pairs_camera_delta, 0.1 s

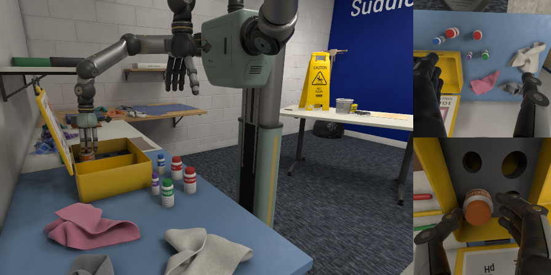R -501 39 989, -5 98 21, 52 21 -83, 57, tips 0 -40 145, 23 28 147, 0 35 147, -23 34 147. L -68 -149 695, 0 96 27, 49 24 -84, 126, tips 0 76 145, 23 -74 147, 0 -74 147, -23 -74 147. Base. Camera 412, 1 -96 -28

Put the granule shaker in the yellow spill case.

R: position x=-1 y=-6 z=+0 rotation rx=+0.1 ry=+0.1 rz=+0.0 grip=-2 thumb thumb_x=+0 thumb_y=+1 thumb_z=+0 index index_x=+0 index_y=+5 index_z=+0 middle middle_x=+0 middle_y=-1 middle_z=+0 ring ring_x=+0 ring_y=+0 ring_z=+1 | L: position x=+0 y=+0 z=+0 | base forward=+0 left=+0 turn_left=+0.0
